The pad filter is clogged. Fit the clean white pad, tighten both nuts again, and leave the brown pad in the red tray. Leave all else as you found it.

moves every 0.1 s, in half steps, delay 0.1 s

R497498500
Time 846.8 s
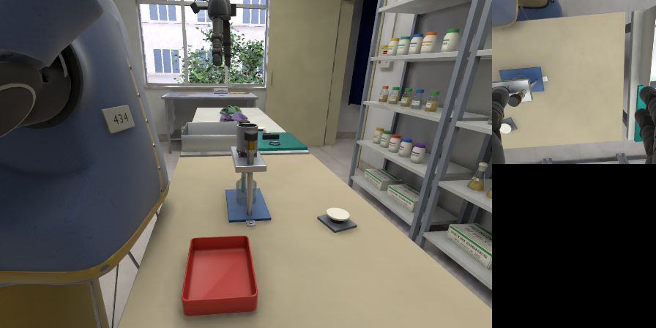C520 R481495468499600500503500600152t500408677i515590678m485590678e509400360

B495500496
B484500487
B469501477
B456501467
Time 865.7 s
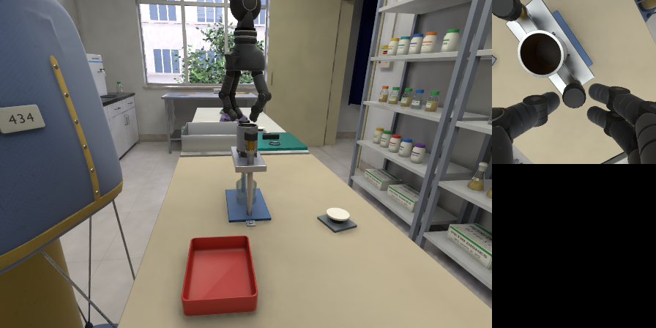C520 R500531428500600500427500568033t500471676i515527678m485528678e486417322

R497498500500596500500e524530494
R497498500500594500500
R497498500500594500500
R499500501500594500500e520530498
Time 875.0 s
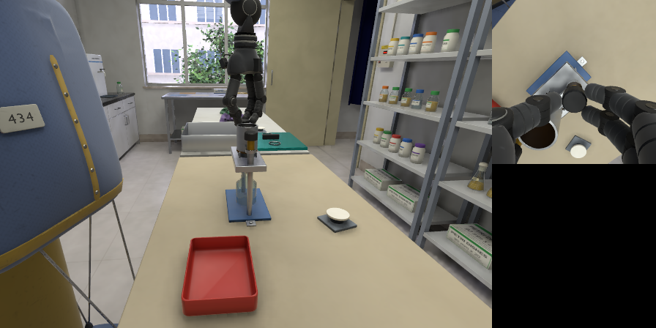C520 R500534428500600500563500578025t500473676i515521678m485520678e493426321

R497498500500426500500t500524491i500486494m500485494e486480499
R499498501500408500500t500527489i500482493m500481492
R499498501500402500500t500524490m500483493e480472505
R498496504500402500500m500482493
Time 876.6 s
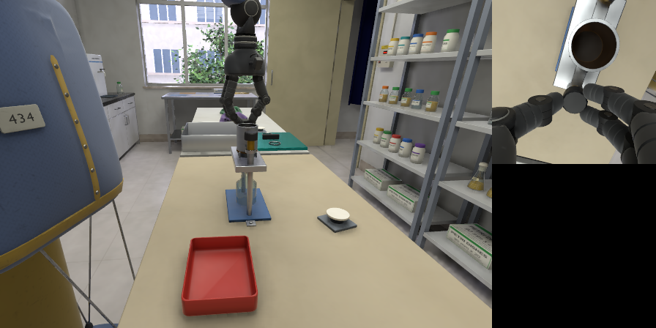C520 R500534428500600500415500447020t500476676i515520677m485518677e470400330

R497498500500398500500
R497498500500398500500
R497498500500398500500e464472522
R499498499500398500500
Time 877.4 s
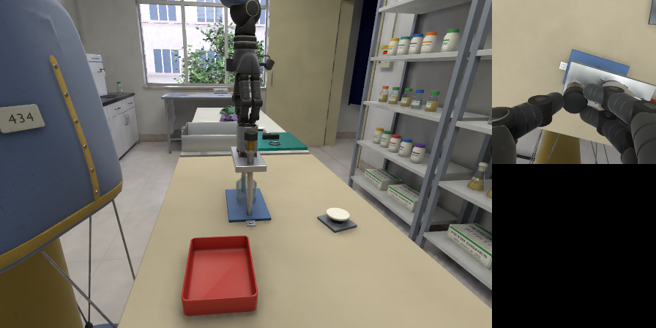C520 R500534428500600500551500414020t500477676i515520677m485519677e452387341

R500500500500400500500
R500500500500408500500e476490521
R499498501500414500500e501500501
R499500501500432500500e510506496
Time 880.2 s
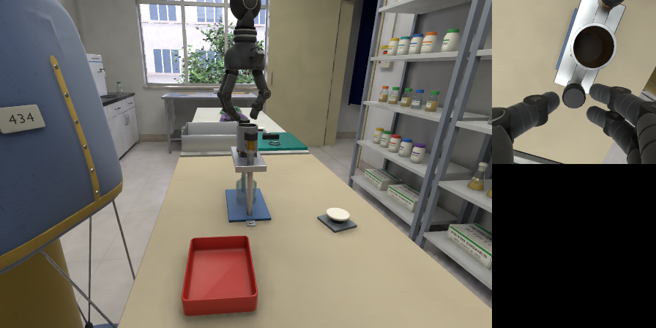C520 R500530428500600500402500478034t500471677i515528678m485527678e482411323

R499498501500586500500e507508502
R497498503500588500500
R497498503500594500500
R500500500500598500500e523530495
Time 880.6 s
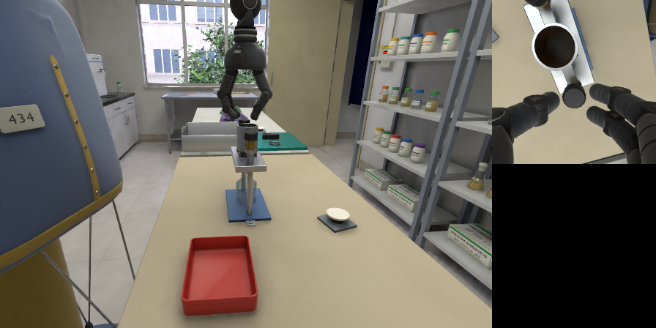C520 R500530428500600500411500545034t500471677i515528678m485527678e485415322

R500498500500596500500
R497498500500594500500
R496498501500594500500
R499498501499596501500e518528499
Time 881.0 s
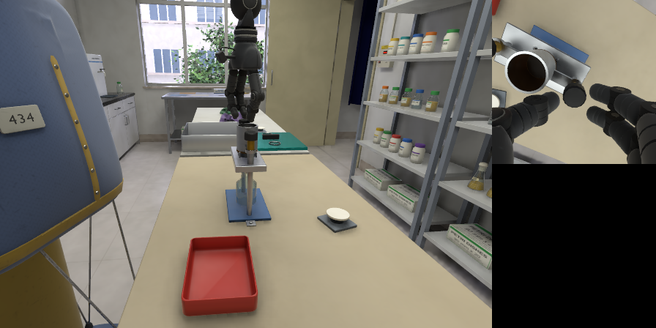C520 R500530428500600500464500593034t500471677i515528678m485527678e490422321

R499498501500596500500
R497500503500594500500
R497500500500590500500e518526499
R497498500500584500500e507508502
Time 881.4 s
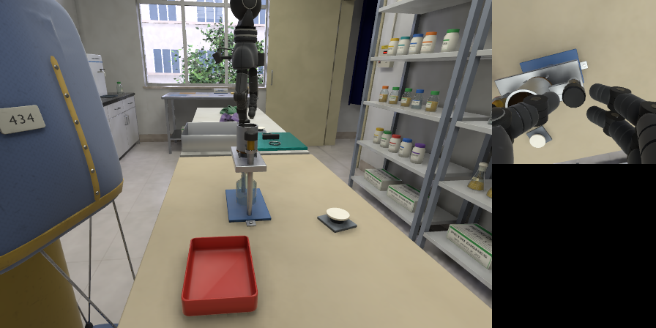C520 R500530428500600500535500594034t500471677i515528678m485527678e494428320

R497498503500556500500e499496501
R497498503500522500500
R499498501
hold
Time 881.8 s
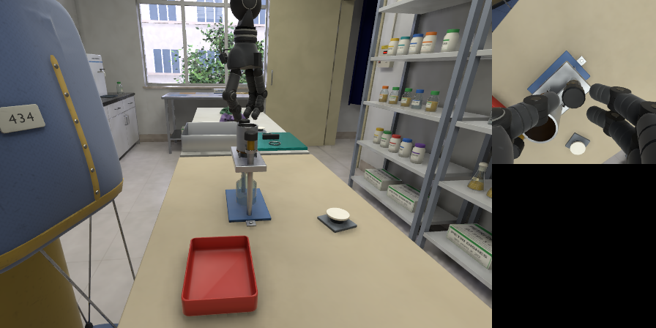C520 R500530428500600500565500576034t500471677i515528678m485527678e493427321

Rt500503500i500499500m500498500
R497508500t500505500i500496500m500495500e499498501
R497518500t500505500e496496504
R497516500t500505500i500496500m500495500e497498503
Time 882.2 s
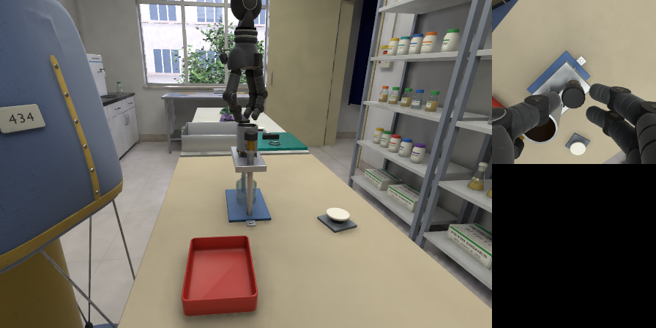C520 R500532428500600500564500577028t500474677i515526678m485525678e493426321

R499508501t500501500i500496500m500495500
R499504501500498500500t500500499i500496501
R500502503500492500500i500496501
R500500503500462500500t500509498i500497499m500495499
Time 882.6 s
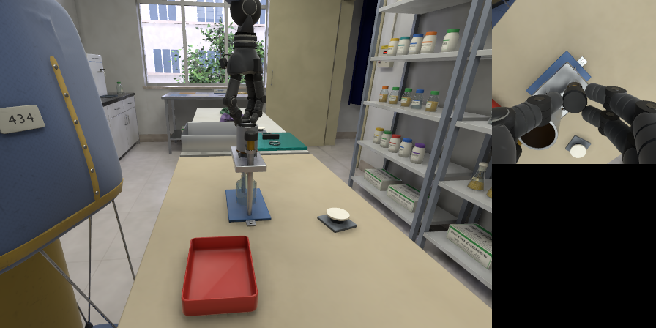C520 R500534428500600500563500578024t500474677i515522678m485520678e493426321

R499498501499426499500t500519494i500490496m500489496
R497498500500406500500t500527489i500484493m500484493e481472503
R497498503500402500500t500524490i500485494
R498498504500402500500t500521492i500486495m500485495
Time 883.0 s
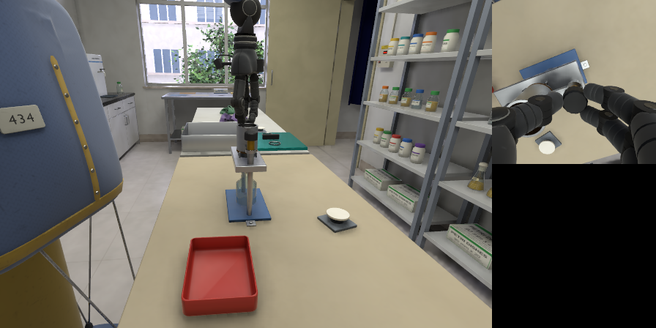C520 R500534428500600500512500599020t500477676i515520678m485519678e489420322

R497498503500404500500t500520493i500487495m500486495e478470506
R497498503500404500500t500519493m500487495
R497498503500402500500i500488495
R496498501500402500500t500518493i500488496m500488496e474470507
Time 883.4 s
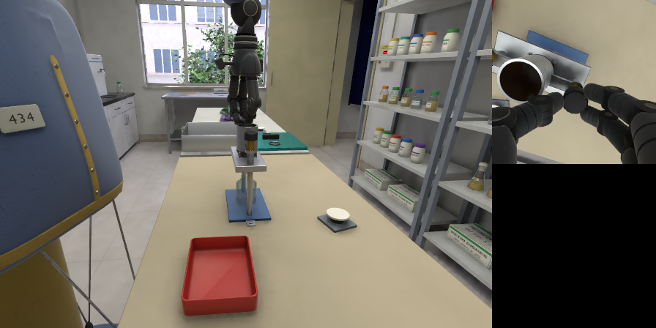C520 R501534428500600500442500581020t500477676i515520677m485519678e484414324

R496498501500404500500
R496498501500404500500i500489496e471470510
R496498501500402500500t500517494
R496498501500402500500
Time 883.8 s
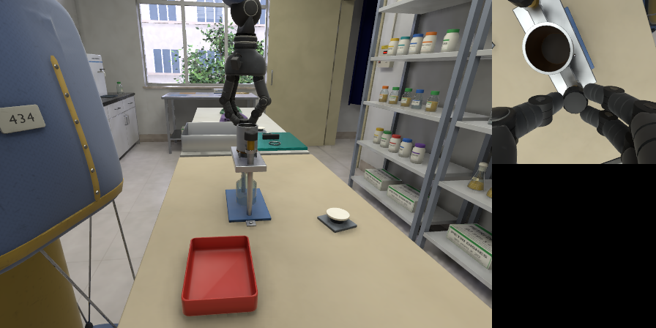C520 R501534428500600500402500520020t500477676i515521677m485519678e477407326

R496498498499402501500e471470513
R496498498499400501500
R496498498500400500500e467468517
R496498498500400500500
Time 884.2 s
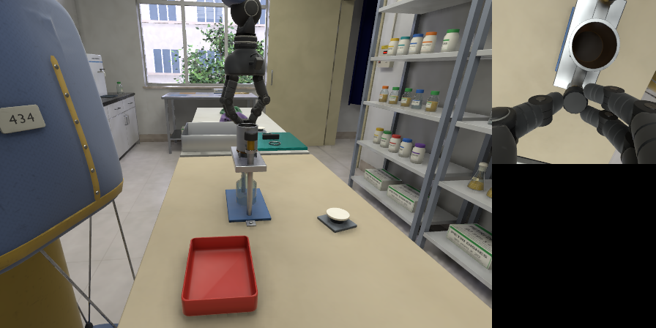C520 R501534429500600500415500447020t500477676i515521678m485519678e470399330

R497498497500398500500
R499498499500398500500e464472519
R499498499500398500500
R499498499500398500500
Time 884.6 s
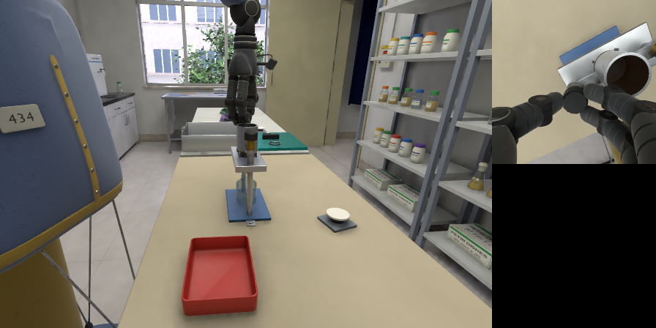C520 R500534429500600500477500403020t500477676i515521678m485519678e461393335

R499500499500400500500e459476526
R499500499500400500500
R499500499500398500500
R501500499500398500500
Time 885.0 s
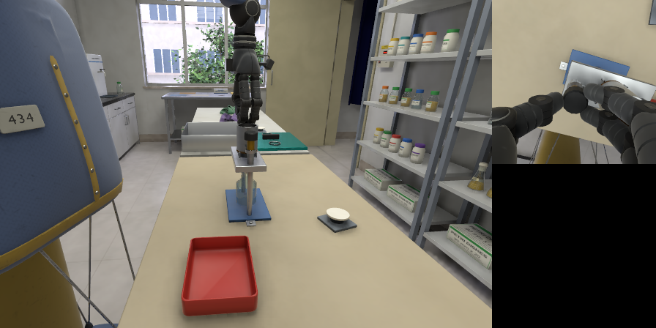C520 R500534428500600500551500414020t500477676i515521678m485519678e452388340

R500500500500400500500e459480535
R500500500500408500500t500516494i500490497m500489496e472488526
R499500501500414500500e494498508
R499498501500432500500e501502501
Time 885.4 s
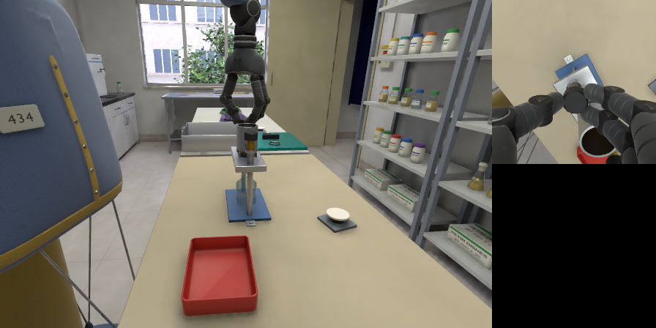C520 R500533428500600500596500471020t500477676i515521678m485519678e446385345

R499494501500468500500e507502496
R499492501499492499500e510504493
Re507504493
hold
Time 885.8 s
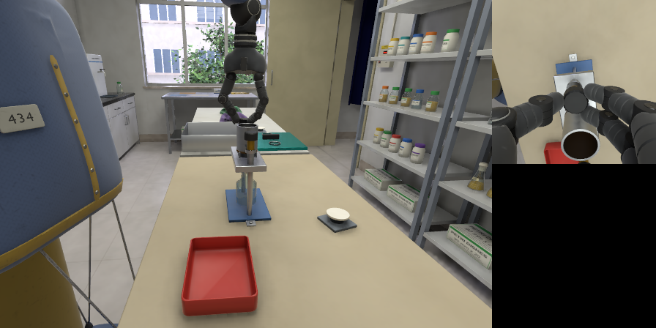C520 R500533428500600500600500494021t500477676i515521678m485519678e447385344

hold
hold
R499484501e511502485
R496470501500502500500e517504471
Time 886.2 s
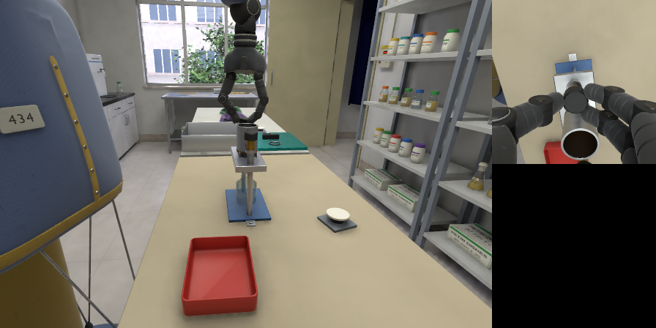C520 R500532428500600499600500493021t500477676i515521678m485519678e448385342

R489464499500514500500
R476466495500528500500
R452482489500548500500
R434502484500566500500
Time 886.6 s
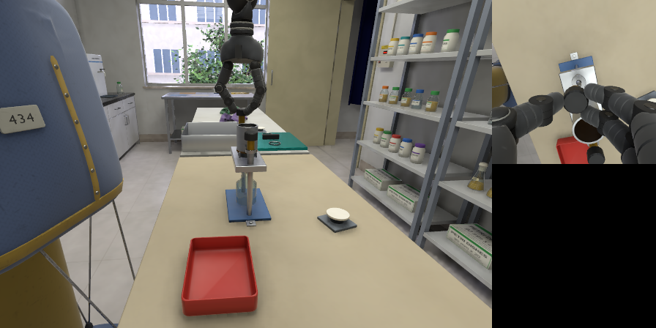C520 R495526427500600500596500472021t500477676i515521678m485519678e449384335

R433522483500578500500
R437534484500582500500e537520472
R444542489500582500500e541524482
R448544490500584500500m500488495e545530487
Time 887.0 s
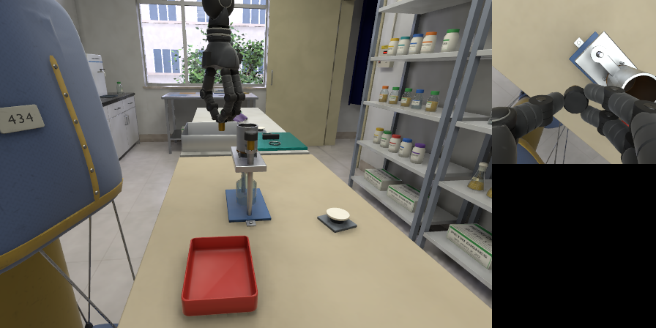C520 R481533423500600500562500422021t500477676i515521678m485519678e456388328

R454548491499584501500e547536490
R459550491499584501500e548538497
R464552493500584500500e548540500
R466556493500586500500e549544504
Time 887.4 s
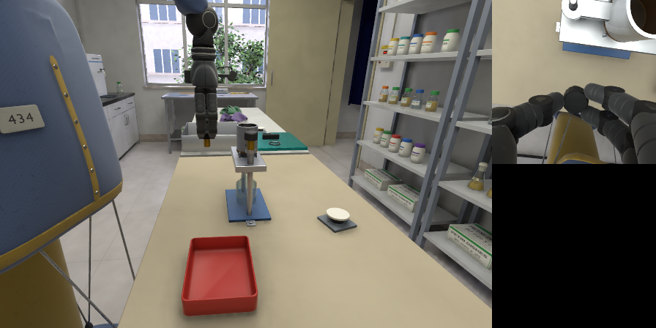C520 R472544421500600500503500400021t500477676i515521678m485520678e466396327

R468560494500588500500e551548508
R472564493499588499500e552552512
R476568495499586499500e552556518
R480574496500584500500e553560522
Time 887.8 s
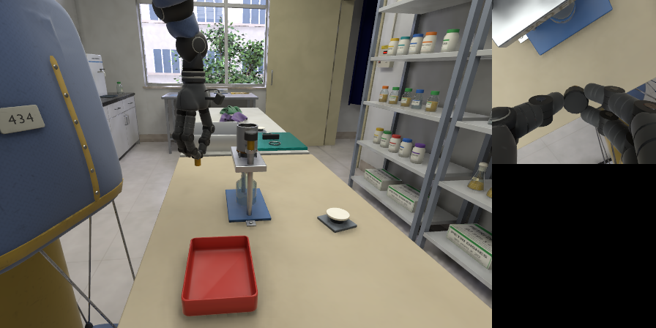C520 R466559419500600499440499420021t500477676i515521678m485520678e477407330

R485574498501580499500t500516494i500489496m500487495e550560522
R489566499500566500500e541554522
R492554500500546500500e533546519
R497542500500528497500
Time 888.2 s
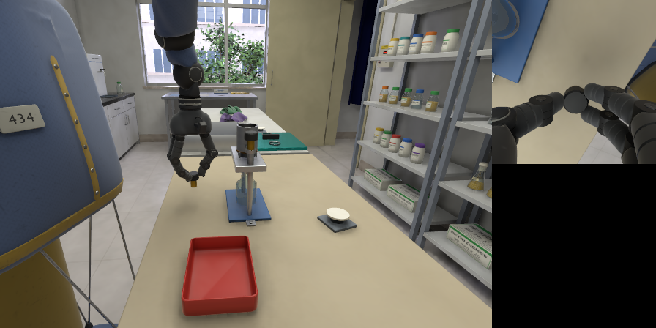C520 R464574419499600500409499458020t500477676i515521678m485519678e486419335

R497534500500516500500
R497526500500506500500
R499522501
R499516501
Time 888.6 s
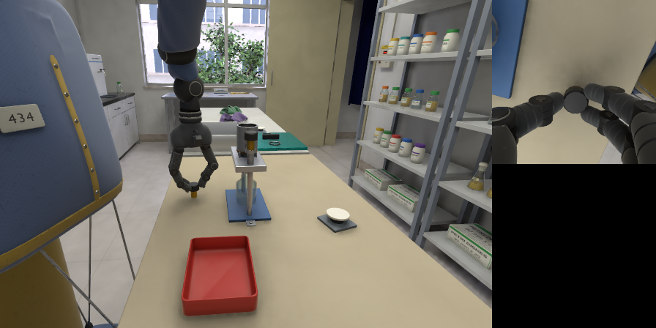C520 R464581419500600500406500465020t500477676i515521678m485519678e490424338

R499510501
R497504500
Rt500517494i500488496m500486495
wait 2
R499502501500502500500t500512496i500492498m500491497
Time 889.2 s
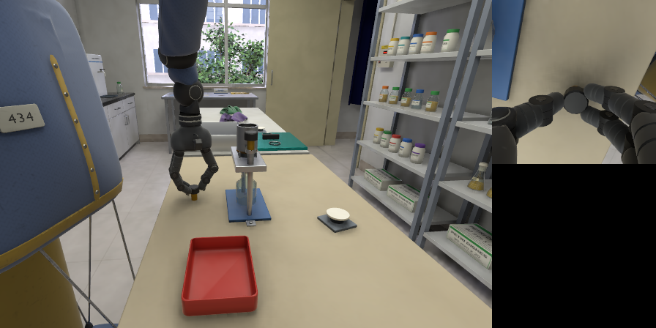C520 R464582419500600500406500465020t500477676i515521678m485519677e490425339

Rt500503499i500498499m500498499
Rt500499500i500501500m500501500
Rt500497500i500502500m500502500
Rt500496500i500503500m500503500
R497500500t500495500i500505500m500506500
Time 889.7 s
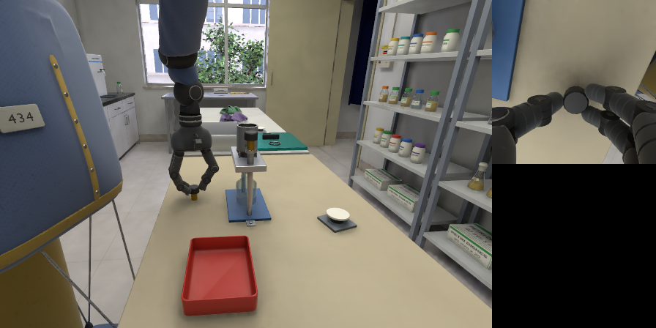C520 R464582419500600500406500466025t500475676i515523678m485522678e490425339

Rt500490500i500511500m500513500
R499496501t500492500i500509500m500510500
R499484501t500495500
R499470501
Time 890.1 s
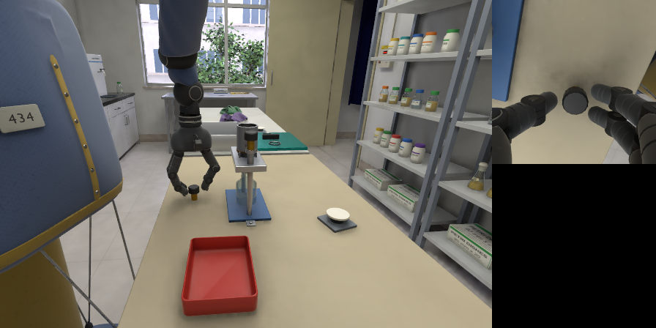C520 R464582419500600500406500466044t500466676i515532678m485532678e490425338

R497454500500508500500e483470478
R499440499500522500500
R503418497500550500500
R507400496500576500500e475458442
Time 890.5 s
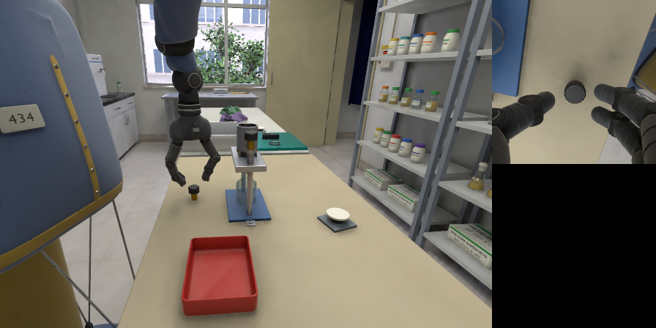C520 R464570419500600500402500478045t500465676i515533678m485533678e486417331

R513394494500590500500e472458439
R518398490500596500500e475466439
R523404487499600501500
R529412484499600501500
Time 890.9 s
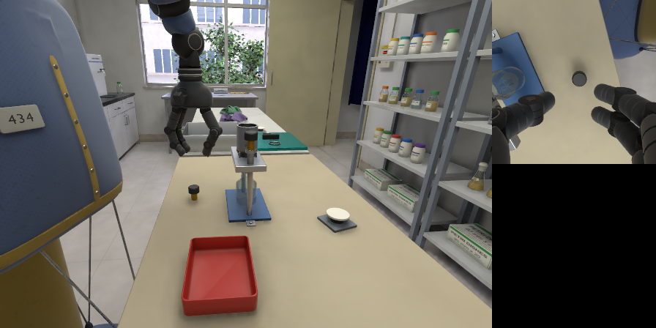C520 R468548416500600501411500545045t500465676i515533678m485533678e480409317

R538420479500600500500e486486443
R545428472500602500500e487488444
R555436469499602501500e491496446
R564448463499600501500e497504449
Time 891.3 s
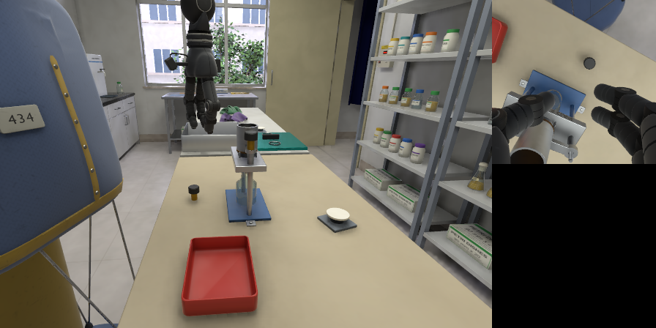C520 R477531411500600501468499595045t500465676i515533678m485533678e477407304

R574462457499598499500e502512449
R582476453499596499500e509518451
R580496454500588500500e515526457
R574512460499574499500
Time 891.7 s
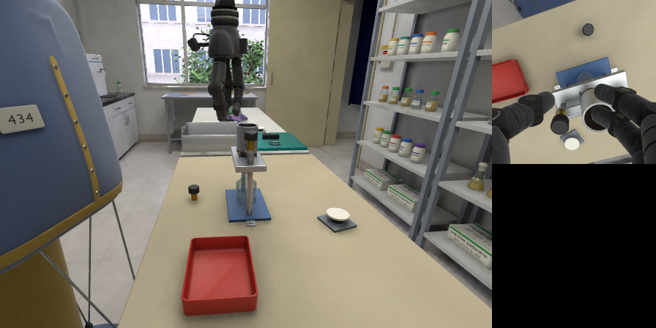C520 R494524401500600501541500591045t500465676i515533678m485533678e479411293

R554524470499554499500
R532526485499534499500
R513518494499516499500
hold
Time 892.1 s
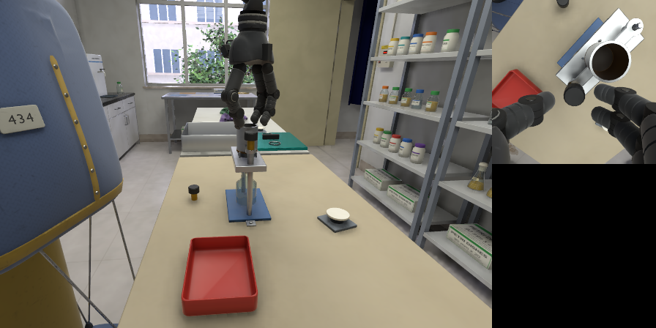C520 R505529394499600500571501570045t500465676i515533678m485533678e483416289

hold
hold
R500498503
hold
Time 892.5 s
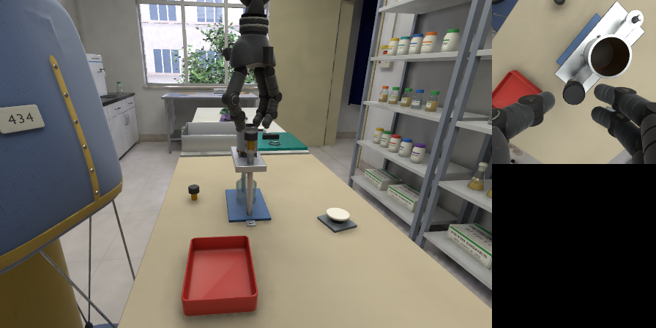C520 R505529394500600500571500570045t500465676i515533678m485533678e483416289

R500498503
hold
R498498504
hold
hold
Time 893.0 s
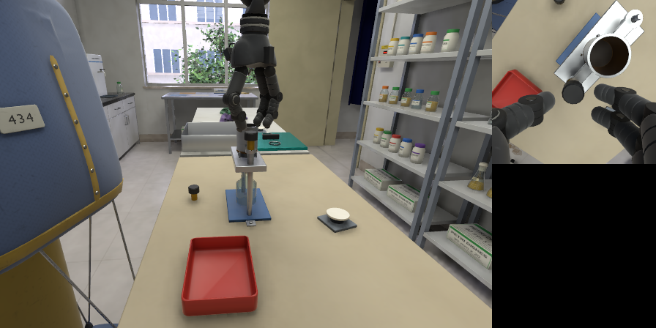C520 R505529394500600500571500570045t500465676i515533678m485533678e483416290

hold
R497504503t500508500i500492500m500493500
R497512503t500512500i500489500m500489500
R497518503t500512500i500489500m500489500
R499520501t500501500i500499500m500500501
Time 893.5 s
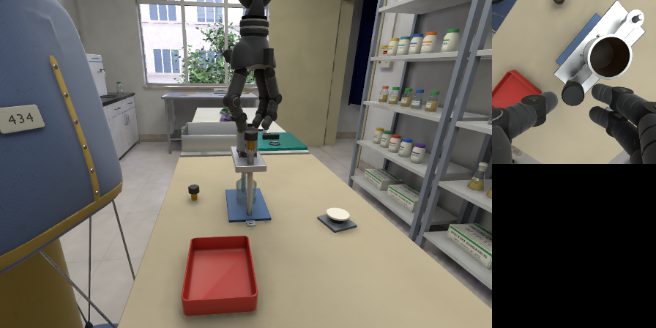C520 R505531394500600500571500570030t500473677i515526678m485526678e484418290

R499514501t500507498i500495499m500495499
Rt500506498i500495499
R498504504499498499500t500505499i500496499m500496499e499498501
R501502504499488499500t500504499e497494503
